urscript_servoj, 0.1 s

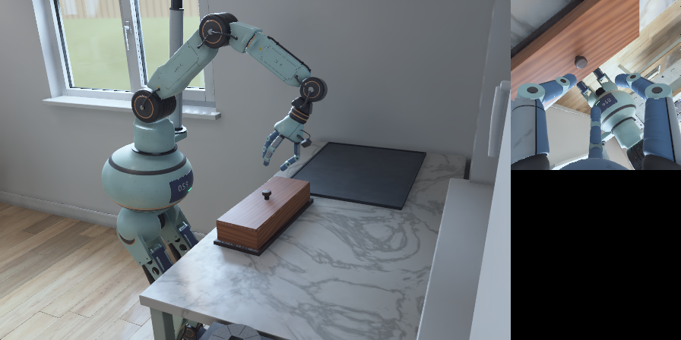R joints 0 36 82 -14 83 159, 452 -64 210, -45 -24 -86, -78 -37 51, 63, tips 0 -40 147, 34 20 146, -34 19 146. Torso joints 282. Base. Camera 984 -1292 700, -40 84 -36, 91 42 -4
servoj([0.0056, 0.6242, 1.4311, -0.2499, 1.4401, 2.7817])
rq_move(142)
set_thumb([0.000, -0.040, 0.147])
set_index([0.034, 0.020, 0.146])
set_middle([-0.034, 0.019, 0.146])
set_torso([0.282])
set_base([0.000, 0.000, 0.0000])

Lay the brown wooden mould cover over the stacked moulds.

halt
